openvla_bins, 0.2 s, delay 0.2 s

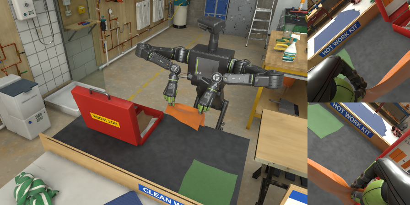R 122 9 1424, 5 84 54, -37 52 -77, 0, tips 14 35 125, 23 50 126, 6 51 125, -10 43 56, -22 42 51. L 287 57 1350, -8 81 59, 58 -44 69, 0, tips 14 -37 123, 23 -48 125, 6 -51 123, -10 -43 56, -22 -42 51. Base. Camera 996, 1 -83 -56

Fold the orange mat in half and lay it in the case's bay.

128 128 128 128 128 128 0 128 128 128 128 128 128 128 128 128 128 128 128 128 128 128 128 128 128 128 128 128 0 128 128 128 128 128 128 128 128 128 128 128 128 128 128 128 128 128 128
